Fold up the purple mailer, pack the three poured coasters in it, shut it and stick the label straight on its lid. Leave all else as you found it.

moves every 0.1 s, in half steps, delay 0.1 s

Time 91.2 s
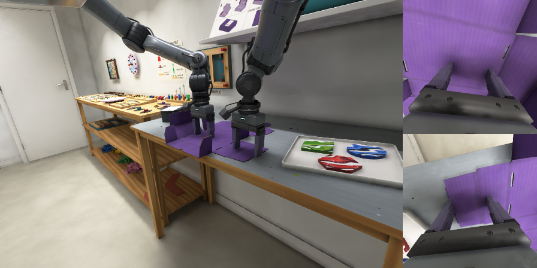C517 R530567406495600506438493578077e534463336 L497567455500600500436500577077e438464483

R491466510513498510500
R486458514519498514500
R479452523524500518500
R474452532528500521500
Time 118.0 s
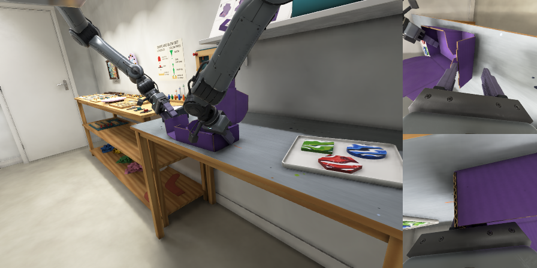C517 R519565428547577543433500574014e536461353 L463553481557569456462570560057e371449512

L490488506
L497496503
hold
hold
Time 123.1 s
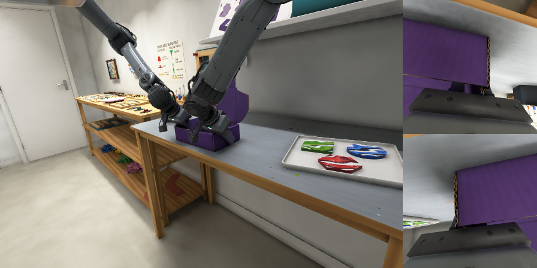C517 R520565427547577543433500574014e536460354 L485564465546578543431500573022e417464498

L497514508
hold
L498516507
L498516507
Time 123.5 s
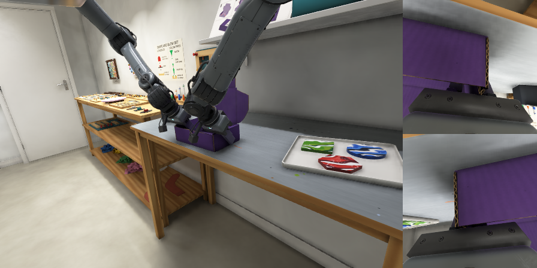C517 R520565427548577543433500574014e536460354 L485564465546577543431500573035e417464498

hold
hold
hold
L498514505505500496469
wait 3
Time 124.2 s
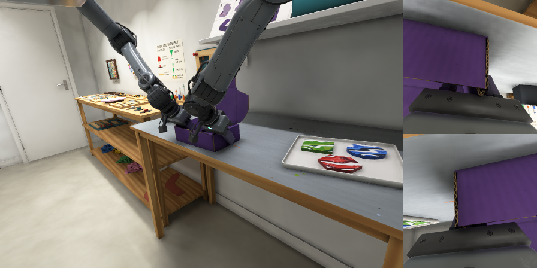C517 R520565427548577543433500574014e536460354 L485564465547577544432500573045e418464498

hold
hold
L501514502
L501512502
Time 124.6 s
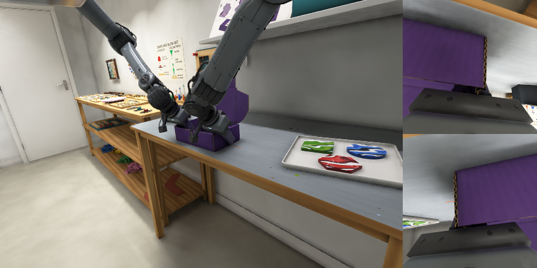C517 R520565427548577543433500574014e536460354 L484564466546577544431500572016e418464498

L501512502503502497492
L501512502503502497492
L501512502503502497492
hold
hold
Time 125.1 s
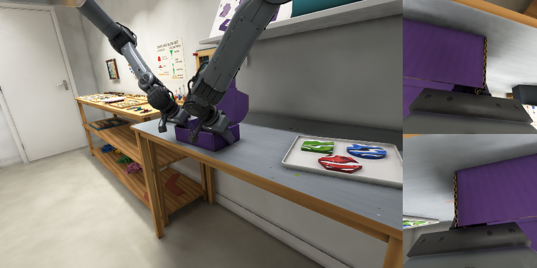C517 R520565427548577543433500574014e536460354 L484564466547577544431500573016e418464498

L503512501504502499493
L503512501506500498493
L503512501503500497493
L502512499503500497500
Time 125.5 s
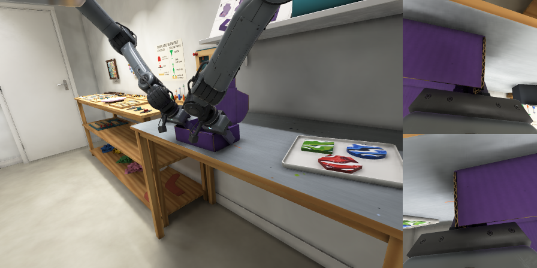C517 R520565427548577543433500574014e536460354 L484564466547577544432500573013e418463498

hold
hold
hold
hold
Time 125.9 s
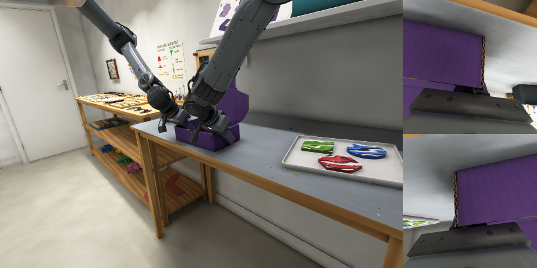C517 R520565427548577543433500574014e536460354 L484564466547577544432500573013e418463498

hold
L503516501504498499507
L501520502506496498500
L501524502506496500500
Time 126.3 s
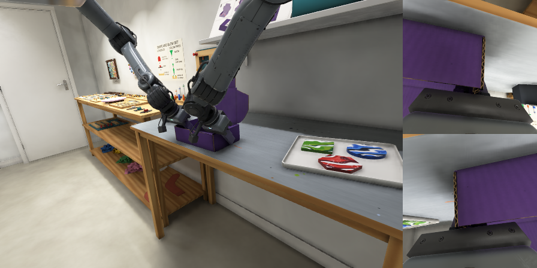C517 R520565427548577543433500574014e536460354 L484564466547577544432499573012e418463498

L499530503507494502500
L499534503507494502500
L501534502509494501507
hold
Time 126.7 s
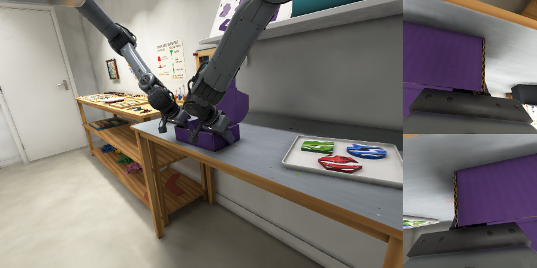C517 R520565427548577543433500574014e536460354 L484565466545577545431498572014e417465497

hold
hold
R503506501503498497520 L505520502505500496500
R503500501 L507510502502504493500
hold
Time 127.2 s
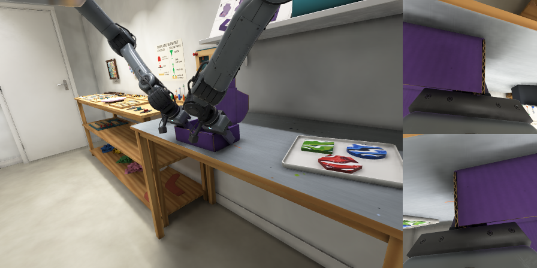C517 R520565427548577543433500574014e536460354 L484565466545577544431499573014e417465498

R503496501503498497540 L506508504
R499474498503498497540
R497448493502500499540
R506426478502500499540e533452474
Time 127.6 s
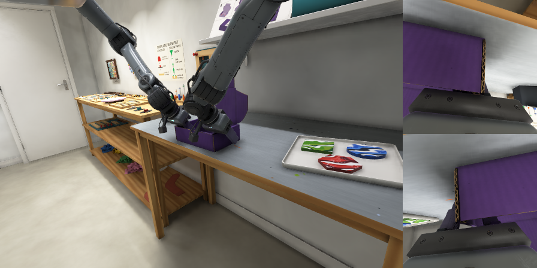C517 R520562427548576544432500574052e537459354 L484565466546577543432500573014e418464498

R517422461500498500527e538438461
R539444441495494504500e532444418
R559474425490490508500e515460374
R574492421487488510500e501464371 L503510503
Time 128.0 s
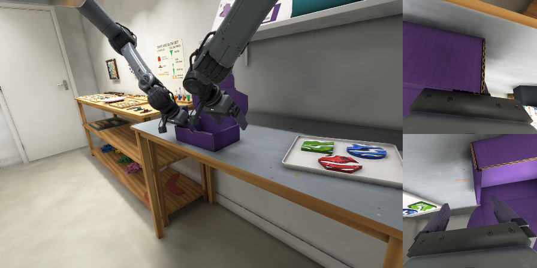C517 R524547419546577544431500572094e544448342 L485565466547577543432500574014e418464498

R582498431487488510500e500454401
R592502449487488511500e504452438 Le523494493
R598504466487488511500e505458470
R604506480487488510500e509466494
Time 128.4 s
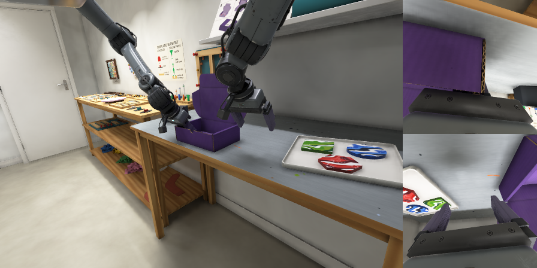C517 R541546404536584540425501566094e544438320 L485565466547577543432500574014e418464498

R606508490487488510500
R606508497487488511500
R604508498487488511500
R604510498487488510500
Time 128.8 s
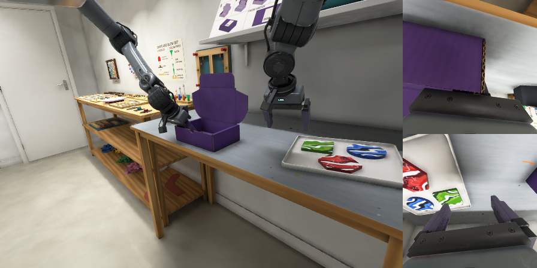C517 R567548401524591534418500557094e547432323 L485565466547577543433500574014e419463498

R600514497488490509500e511500556
R570526498e506510549
R538534498
R514530497
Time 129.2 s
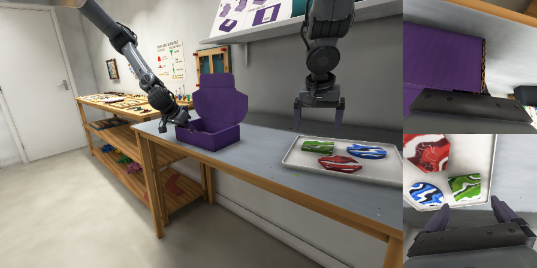C517 R584551401518594530415499552094e549433332 L485565466547577543433500574014e419464498

R506514500
R500506500
hold
hold
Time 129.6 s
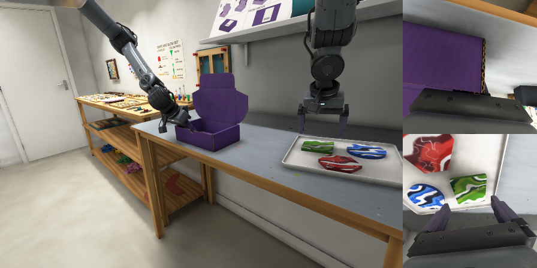C517 R586555401518594529415500552094e548436334 L485565466547577543433500574014e419464498

hold
hold
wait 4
R502518506500506500500
R503538512500510500500
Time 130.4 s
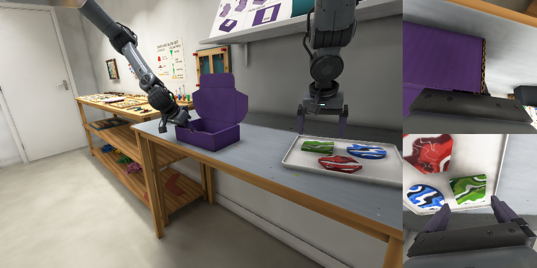C517 R586556401518594529415500553094e548436334 L485565466547577543433500574014e419464498

R499540509500508500500
R503530501
R504524499
R500520500
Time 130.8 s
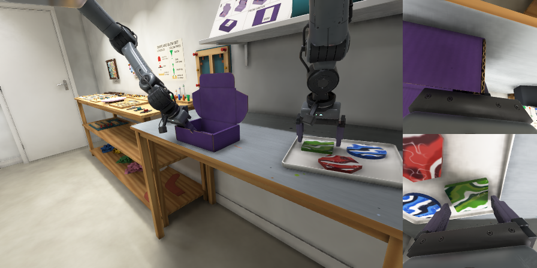C517 R587564402519594528418500557094e546442339 L485565466547577543433500574014e419464498

R499512498
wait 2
R500500500500500500460
R500500500500500500460
R500500500500500500460
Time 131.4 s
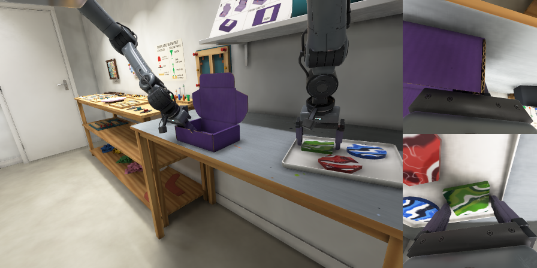C517 R586566402519594528418500557094e546444340 L485565466547577543433500574014e419464498

hold
R502500499500500500490
R502500499500500500490
R499496498500500500490
R499482498
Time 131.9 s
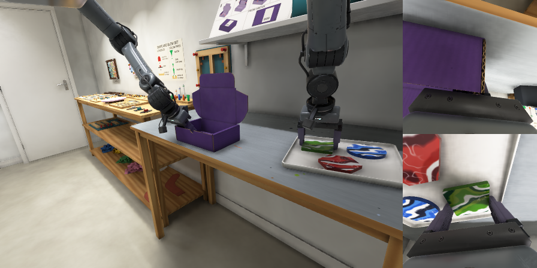C517 R587566402519594528418500557083e546444340 L485565466547577543433500574014e419464498

R497462499
R480440499e514454469
R456430498500504500500
R428446496500508500500
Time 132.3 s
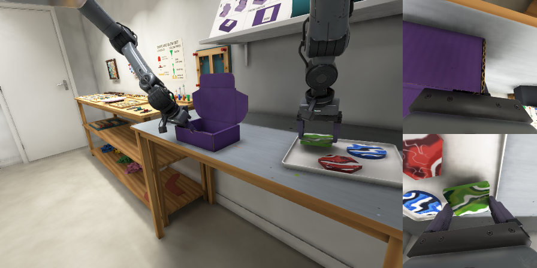C517 R583556402520594528418500557083e548435333 L485565466547577543433500574014e419463498

R404470497500508500500
R393484497498508501500
R396488498498510501500e499496486
R396488498500510500500e499500492
